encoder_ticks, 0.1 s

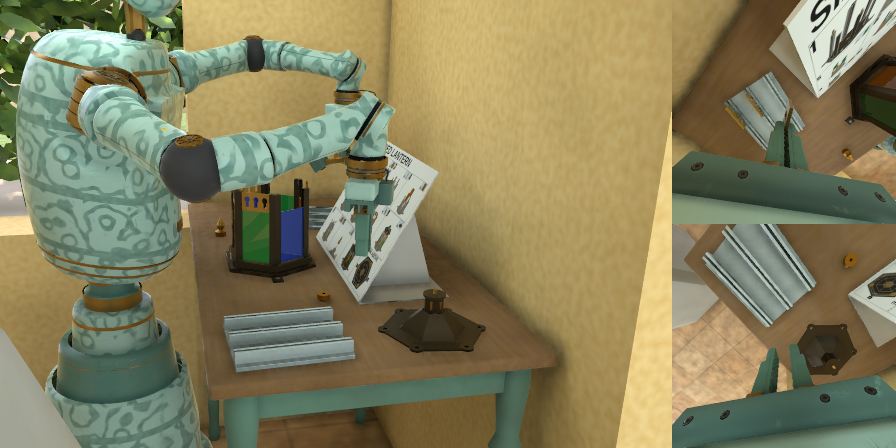R joints 80 56 -62 93 125 -127 -88, 519 -357 963, 0 0 -100, 26 97 0, 17. L joints 115 52 -108 92 133 -102 19, 525 316 991, -2 -3 -100, -76 -65 3, 3. Torso joints 293. Base. Camera 416 -1448 1336, 5 95 -29, 100 -4 2
2954,2688,1337,3101,3465,608,1051,17,3357,2644,820,3090,3565,885,2265,3,293,0,0,2048

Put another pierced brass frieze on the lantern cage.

2954,2688,1338,3102,3465,608,1052,17,3367,2612,851,3172,3593,861,2211,0,293,0,0,2048
